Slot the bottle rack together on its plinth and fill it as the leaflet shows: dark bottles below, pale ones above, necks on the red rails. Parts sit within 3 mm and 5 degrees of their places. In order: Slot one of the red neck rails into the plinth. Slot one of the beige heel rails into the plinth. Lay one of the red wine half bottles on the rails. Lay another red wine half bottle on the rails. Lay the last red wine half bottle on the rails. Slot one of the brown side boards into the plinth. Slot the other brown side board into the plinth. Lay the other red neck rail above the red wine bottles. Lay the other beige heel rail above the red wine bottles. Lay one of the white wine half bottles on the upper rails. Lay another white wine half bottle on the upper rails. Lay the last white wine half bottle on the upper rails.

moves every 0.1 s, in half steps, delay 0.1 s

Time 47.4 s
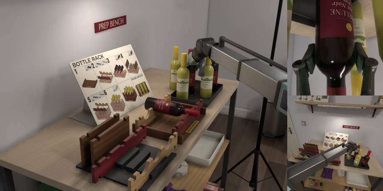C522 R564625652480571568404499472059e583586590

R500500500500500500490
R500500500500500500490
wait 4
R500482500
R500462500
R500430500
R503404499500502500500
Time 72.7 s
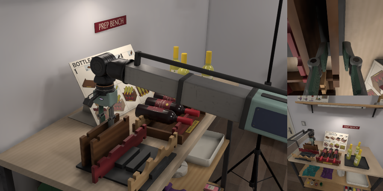C522 R471633511500600500413500548019e493579499

hold
hold
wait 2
R500484500
R500464500
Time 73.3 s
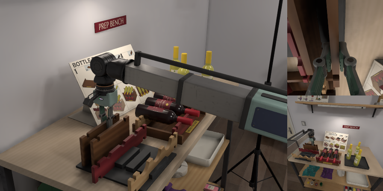C522 R471633511500600500413500549012e492578499

R499438502
R501416507499498502500
R508406529496490503500
R516400553495482502500
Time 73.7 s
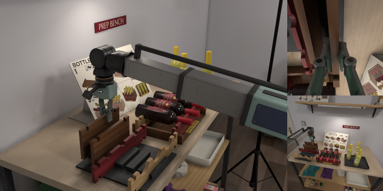C522 R471620512499600500412500547012e493567500

R524408577495474502500
R531418590495468502500
R544436594495462502500
R555452595495458502500
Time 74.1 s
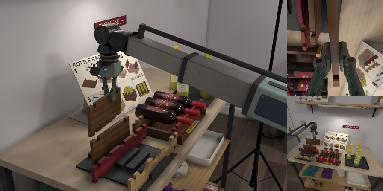C522 R476605527499600496405500530012e497554515

R566468592497456501500
R570478587500456500500
R573488582500456500500
R574494580500456500500
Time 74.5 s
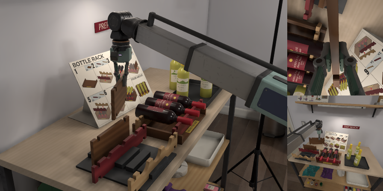C522 R486601541499600495400500507012e507550530

R575496578502456501500
R577498579503456499500
R577498577503456499500
R576500576502456501500
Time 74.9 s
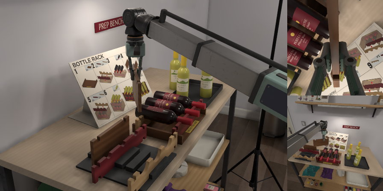C522 R500601555501600496402500480012e518550542

R576500576502456501500
R576500576502456501500
R575500578502456501500
R576502576502456501500
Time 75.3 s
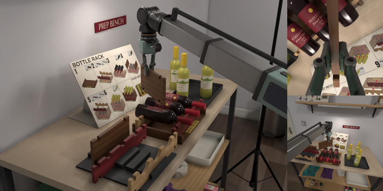C522 R513601568501600497411499454012e529550553

R577502577502456501500
R577504577502456501500
R576504576502454501500
R576508576502456501500
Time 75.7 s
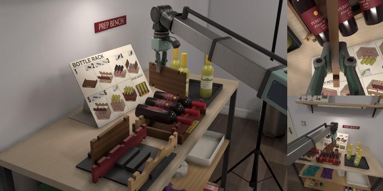C522 R526601582501600498427499432012e541551565

R573514573502458501500
R569522568502460501500
R554534557502466501500
R542544541502476501500
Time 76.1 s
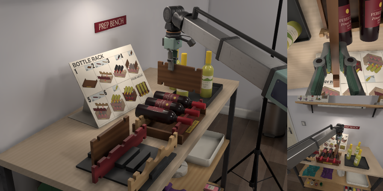C522 R540605596500600499448499414012e552554575

R524548523500486500500
R512544511
R503528504
hold
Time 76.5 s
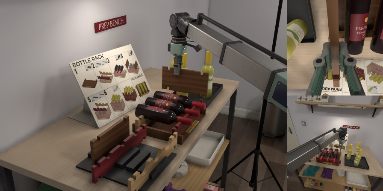C522 R543613599500600499454499411012e555561578

hold
hold
R499514497501500498500
R500530496
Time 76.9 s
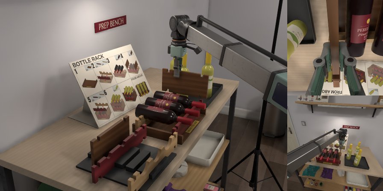C522 R543615599500600500454500411012e555562578

R500540496
R501538498
R500532500
R500530500
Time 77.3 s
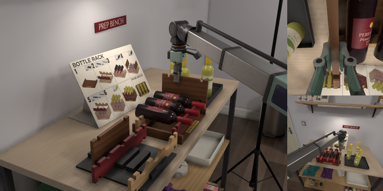C522 R543622599500600500454500411012e555568577

R500524500
R503522499
R505518498
hold
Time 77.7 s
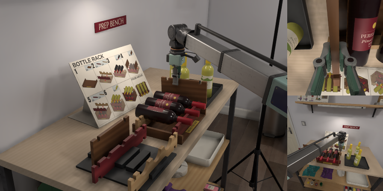C522 R542624599500600500454500411012e554570577

hold
R509498496
R509486496
R509472496
R506462496
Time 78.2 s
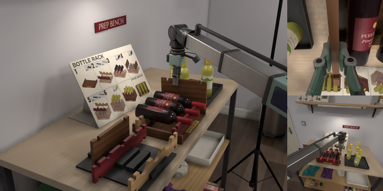C522 R543622599499600500454500411012e555569577

R504460497
R500464500
R500474500
hold
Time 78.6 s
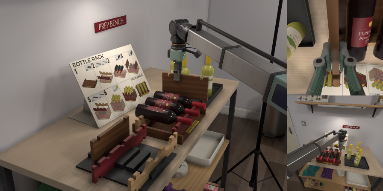C522 R543616599500600500454500411012e555563577

hold
hold
R500502500503502504500
R503506499505502507500
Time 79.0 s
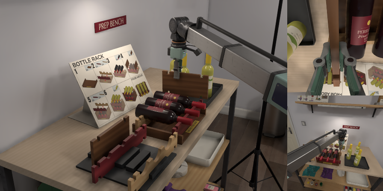C522 R543616599500600500454500411012e555563577

R503514499
R503520499502500505500
R500524500
R500524500
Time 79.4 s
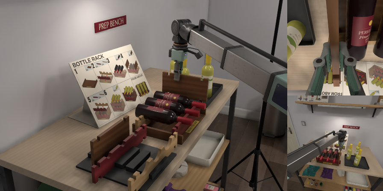C522 R543619599496600502453500412012e557566576

R500522500
R500518500
R500516500
R500516500
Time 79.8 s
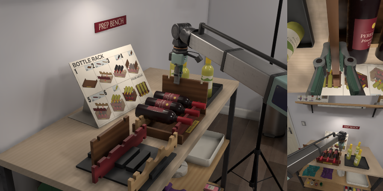C522 R543623599496600502453500412012e557569576

R500514500
R500512500
hold
hold
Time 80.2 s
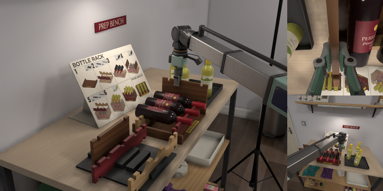C522 R543625599496600502453500412012e557571576

hold
R501502498502500501513
hold
hold
R500502500500500500500
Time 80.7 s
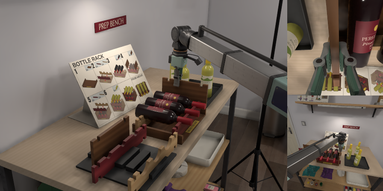C522 R543625599496600502453500412018e557571575

hold
hold
hold
hold
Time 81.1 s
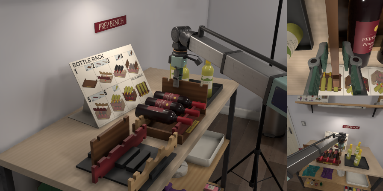C522 R543625599496600502453500412025e557572576

R500480500
R500458500
R496430494500504500500
R490416484500508500500
R473424460500520500500
